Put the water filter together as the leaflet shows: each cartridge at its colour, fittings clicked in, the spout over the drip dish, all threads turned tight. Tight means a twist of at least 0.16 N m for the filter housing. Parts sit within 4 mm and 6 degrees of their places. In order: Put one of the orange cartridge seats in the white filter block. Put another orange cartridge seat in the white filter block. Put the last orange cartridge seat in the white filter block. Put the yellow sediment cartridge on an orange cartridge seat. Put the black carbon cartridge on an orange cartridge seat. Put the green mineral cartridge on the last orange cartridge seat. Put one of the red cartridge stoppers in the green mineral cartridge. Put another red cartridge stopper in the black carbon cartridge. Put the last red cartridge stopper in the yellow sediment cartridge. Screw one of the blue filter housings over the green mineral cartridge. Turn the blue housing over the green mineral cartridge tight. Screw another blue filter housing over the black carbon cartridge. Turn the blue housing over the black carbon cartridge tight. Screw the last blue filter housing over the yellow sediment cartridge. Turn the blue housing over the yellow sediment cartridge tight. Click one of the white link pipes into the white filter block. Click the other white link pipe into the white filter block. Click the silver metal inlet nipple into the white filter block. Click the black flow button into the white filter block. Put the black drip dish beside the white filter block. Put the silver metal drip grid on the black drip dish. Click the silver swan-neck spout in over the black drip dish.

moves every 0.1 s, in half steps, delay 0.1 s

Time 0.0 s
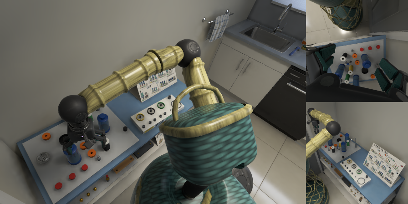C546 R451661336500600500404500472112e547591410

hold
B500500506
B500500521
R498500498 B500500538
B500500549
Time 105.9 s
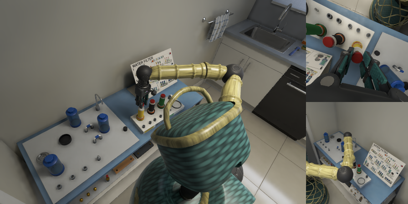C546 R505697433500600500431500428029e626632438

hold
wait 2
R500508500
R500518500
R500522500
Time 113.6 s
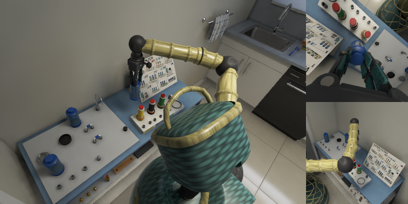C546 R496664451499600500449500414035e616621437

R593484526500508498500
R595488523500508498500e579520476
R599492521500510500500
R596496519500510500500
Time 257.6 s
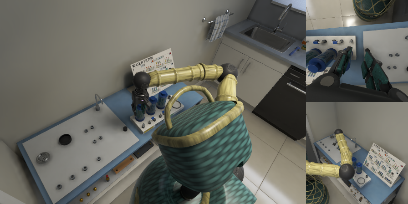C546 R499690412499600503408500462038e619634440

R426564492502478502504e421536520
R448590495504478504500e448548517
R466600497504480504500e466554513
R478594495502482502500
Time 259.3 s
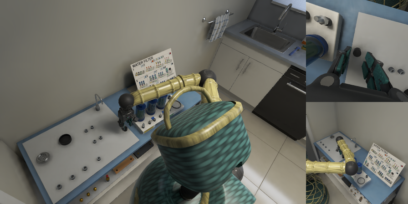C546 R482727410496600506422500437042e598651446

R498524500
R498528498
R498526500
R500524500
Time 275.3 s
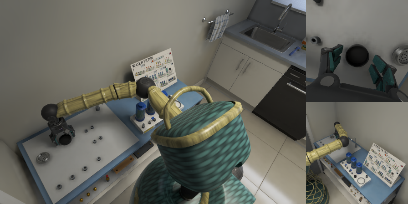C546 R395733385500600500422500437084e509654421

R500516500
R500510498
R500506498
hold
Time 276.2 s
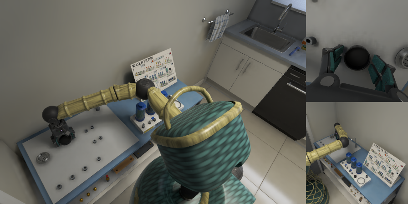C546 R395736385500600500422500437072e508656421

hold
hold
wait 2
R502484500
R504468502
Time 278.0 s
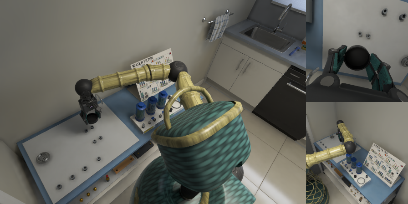C546 R437703405499600500422500437066e550637440

R597468545
R597470545
R595470545e602492509
R595470545e602496505
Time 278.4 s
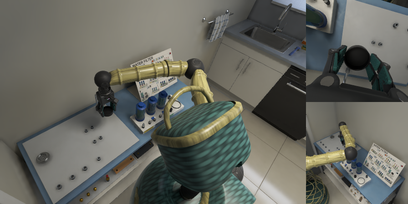C546 R458696415499600500422499437066e573633444

R597470545e604492499
R597470545e602494495
R595472545e600498491
R595472545e600500487
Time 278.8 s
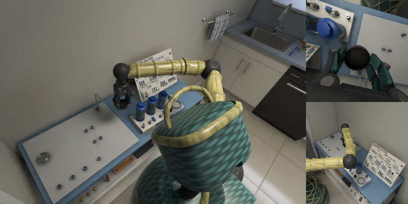C546 R479689425499600500422499437066e596632444

R597474547
R597476547
R597478545
R595478545
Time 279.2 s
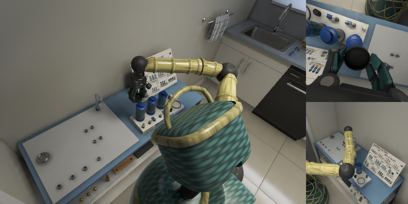C546 R500684435499600500422499437066e619632440

R597480545e589514470
R597482547e587518468
R599486547e585516464
R597488547
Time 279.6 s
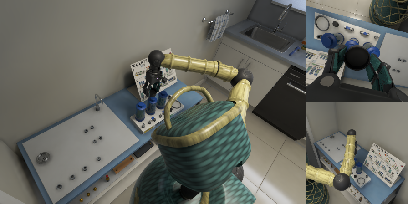C546 R522680445499600500422499437066e639635433

R597492545
R597496547
R597506545
R595516543
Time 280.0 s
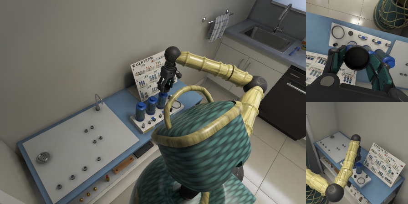C546 R544678456499600500422499437066e657638424

R589534540e557536461
R581552538
R567572532
R553586525
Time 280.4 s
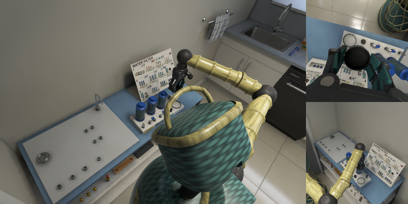C546 R563688465500600499422499437066e670645415

R538594517
R526598511
R516592506
R510580504
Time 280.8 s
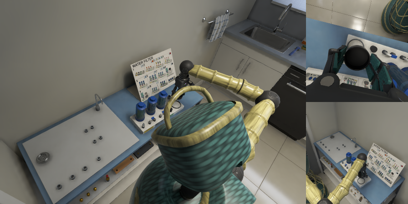C546 R571709469500600499422500437066e676651410

R504562500
R500546498
R498528500
R500518500
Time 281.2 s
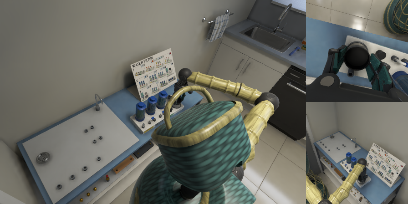C546 R572722469500600500422500437066e677654410

R500510498
R498504498
hold
hold
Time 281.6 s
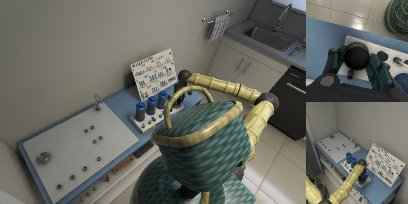C546 R572724469500600500422500437066e677654410

hold
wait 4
R500506498e500508500
R500514500e498512502
R500522500
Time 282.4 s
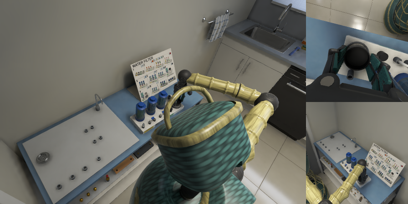C546 R572724469500600500422500437066e677655410

R500522500
R500514498
R498508498
hold
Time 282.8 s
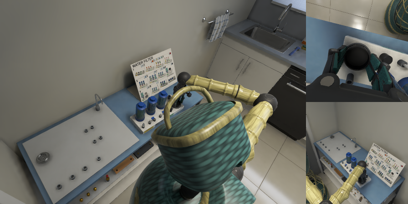C546 R572729469500600500422500437066e677656410

hold
hold
R500498500500500500518
hold
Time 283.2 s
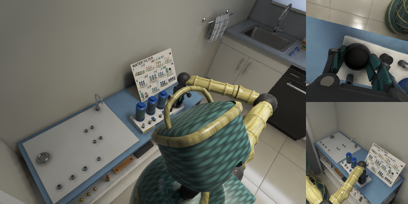C546 R572730469500600500422500437066e677656410

hold
hold
R498498498
R498486498
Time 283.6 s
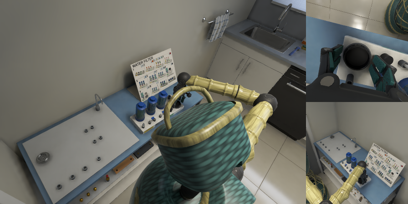C546 R572729469500600500422500437084e677656410

R500468498
R498448498
R496430498
R492414496
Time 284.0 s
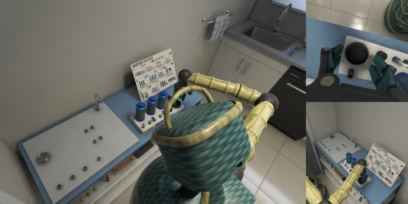C546 R572721469500600500422500437084e677655410

R490400494
R482396490
R476396487e484478514
R466402483
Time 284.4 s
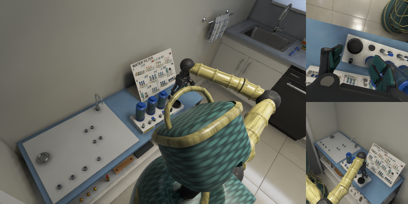C546 R569699467500600500422500437084e676650410

R455410475
R439420466
R429436460
R419458456
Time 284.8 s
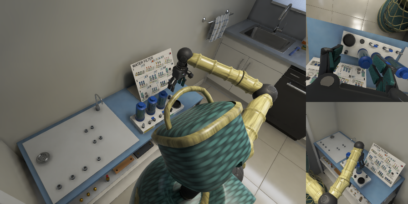C546 R558680461500600500422500437084e670643415

R411478450e441476540
R407498448e437486542
R407512448500500500497e437488540
R409520450e435488538
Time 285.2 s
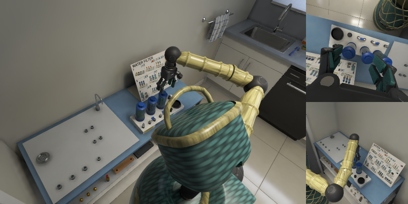C546 R539677450501600500422501437084e657638424

R409522448500500502495e427490538
R409522450
R409522450
R409524448
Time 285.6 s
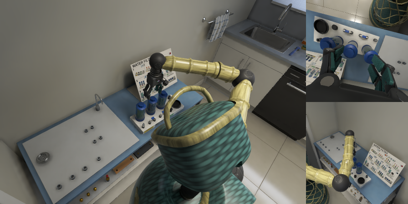C546 R519682439501600500422501438079e641635432

R409524450500500502497e413496532
R409522450e409500530
R411522450
R411522448
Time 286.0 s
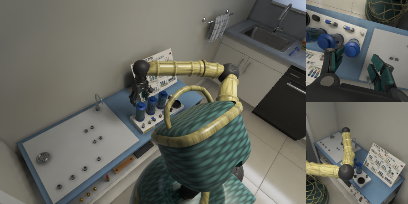C546 R498687427500600500422500438076e621633439

R409522448498500500497
R409522450e398502515
R409522450500500502500e402508511
R409522450
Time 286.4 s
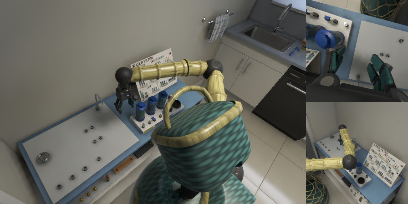C546 R479692416501600500422501438073e599631443

R409522450500500502497
R409522450
R407522448e396508493
R409522450e398512489
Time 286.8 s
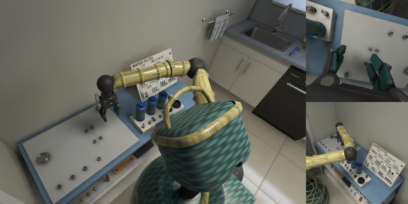C546 R458697404501600500422500438070e575632443

R409522450500500502497e398512483
R409522450e401512479
R409522450e401514475
R409522450
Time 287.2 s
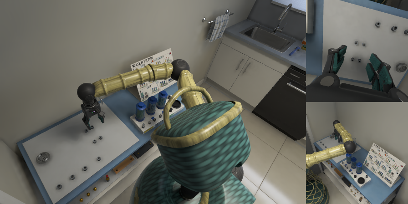C546 R438702393501600499422500438067e552634440

R409524450
R409522450
R409522450
R409522452
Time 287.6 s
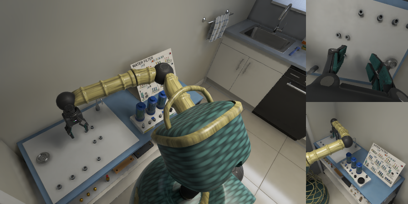C546 R418707381501600499422500438067e530637432

R409524452
R409524452
R409526450e414526442
R409528452e420528440
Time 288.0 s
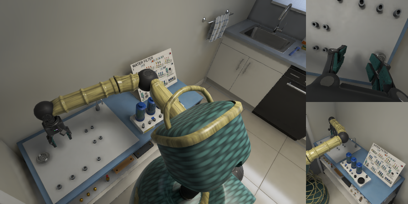C546 R398712370501600499422500438067e510640421

R413530454e422526436
R423532458e432530440
R437532464
R453530477
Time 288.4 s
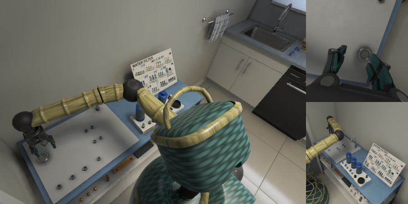C546 R382718360501600499422500438067e493647407

R468526487
R482520494
R492516498
R498510500
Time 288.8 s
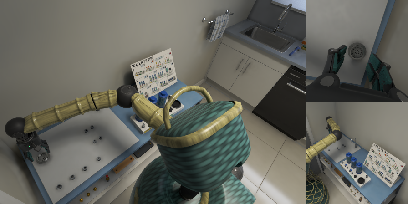C546 R374725356500600500422500438067e486651400

R500504500
hold
R500500500
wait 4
R502500500
hold
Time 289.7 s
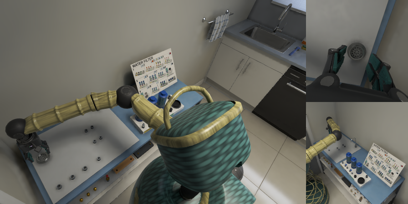C546 R374726356500600500422500438067e486652400

hold
hold
R500512500
R502522500
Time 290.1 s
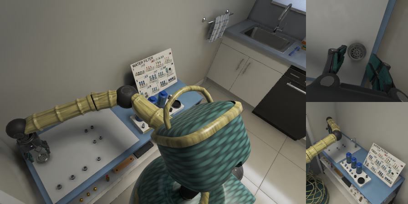C546 R374726356500600500422500438067e486652400

R502526500
R502524500
R502524500
R500524500
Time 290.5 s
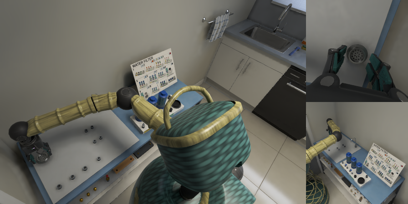C546 R375732356500600500422500438067e486655400

R500518500
R500510500
R500504500
hold
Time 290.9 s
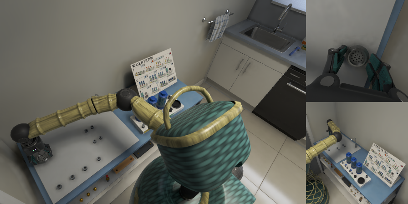C546 R375735356500600500422500438067e486657400

R500500500500500500468
hold
hold
hold
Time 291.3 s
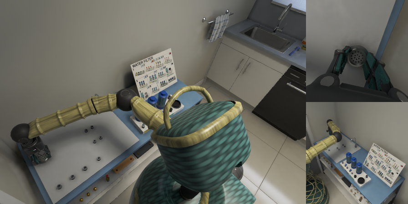C546 R375735356500600500422500438048e486657400

hold
hold
R504486502
R512470506
R530462515500502500500
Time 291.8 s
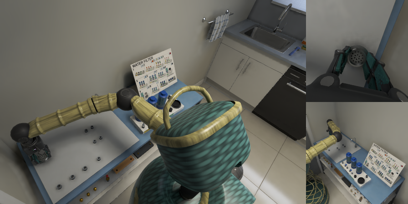C546 R375733356500600500422500438048e486656400

R547460525
R565456538500504498500
R579454546500508498500
R587454548500508498500
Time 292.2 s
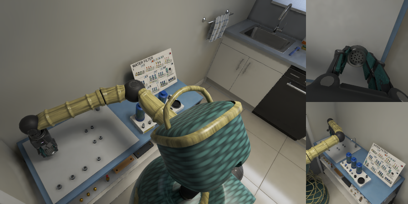C546 R385725362499600500421500439048e495650409

R587456548498506498500
R587460550498508498500
R589462550500508498500
R589464550500506498500
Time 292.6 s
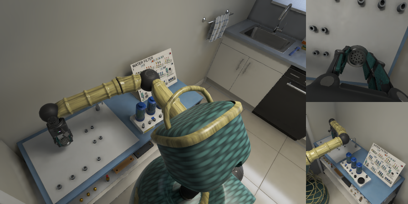C546 R406715374499600500417499445048e513642423

R589464550500508498500
R589464550498508498500
R589464550498508498500e593484538
R589464550500508498500e595484535
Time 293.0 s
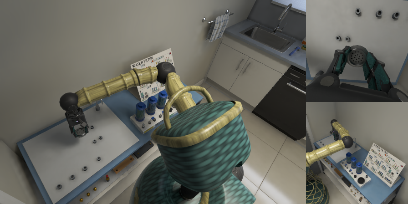C546 R425707385499600500414499449048e533636433

R589466550500506498500
R589466550500506498500
R591466550500508498500
R591468550500508498500
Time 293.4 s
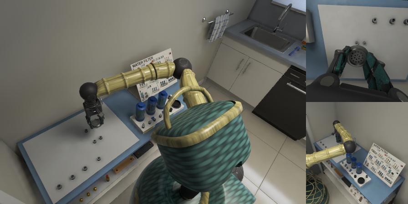C546 R445699396499600500411499454048e555632440

R591472550500506498500e600492513
R591472552500506498500e602494509
R591474552500508498500e604496505
R591474552500508498500
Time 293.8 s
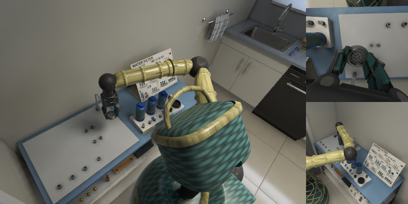C546 R465693408499600500409499459048e578629443

R591476550500508498500
R591476550500508498500
R593478552500508498500e602504489
R593480552498506498500e600510485
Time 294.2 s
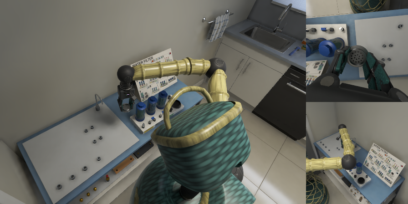C546 R485688419499600500406499465048e601628442

R593482552500508498500e599510481
R591484552500508498500
R591482552500508498500
R593484552500508498500
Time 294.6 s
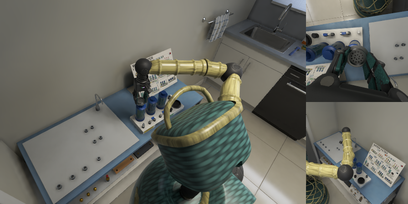C546 R505684431500600500405499470048e624631438

R593486552500506498500
R593490552500506500500e585520464
R593490552500508500500e581520462
R593488552500508498500e575518462
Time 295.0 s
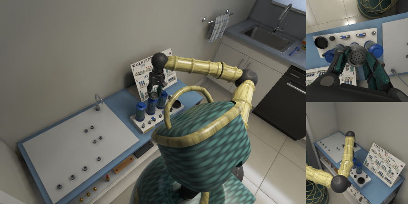C546 R526681443499600499403499475048e644633431

R591490552502508498500e569518462
R591496552502508498500e565522462
R591504550500508498500
R591520550500508498500
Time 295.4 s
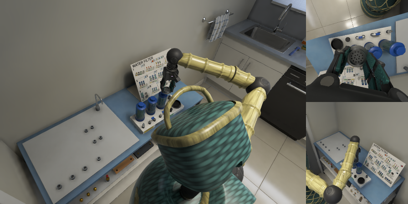C546 R546680454500600500402499481048e660638422

R585536548500506498500
R575554544500506500500
R563570536502508500500
R549584527502508498500
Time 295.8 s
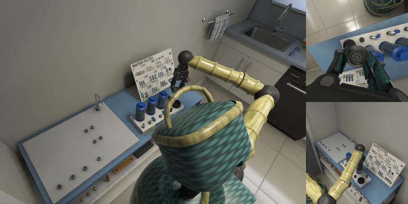C546 R565689465500600499401499486048e672644413

R536594519502508498500
R520588513502506500500
R510578506500504500500e510528494
R504560502
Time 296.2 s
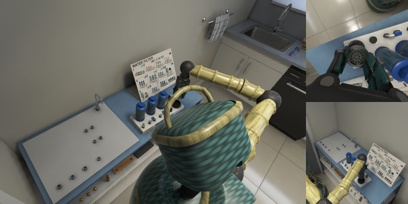C546 R572709469500600500400500492048e677649410

R502544500
R500528498
R498518498
R498510500
